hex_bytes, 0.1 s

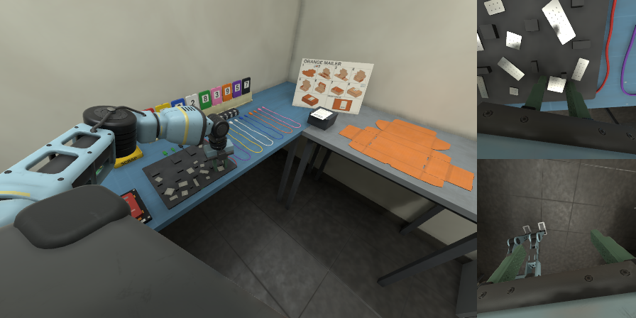R 459 239 -44, 0 100 0, 88 0 -48, 110. L -78 542 531, 0 100 0, 91 0 41, 34. Base. Head 29 43. Camera 1380, 0 68 73, 100 0 0

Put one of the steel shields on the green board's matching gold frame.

800800800800800800000800800800800800800CC8800800800800800
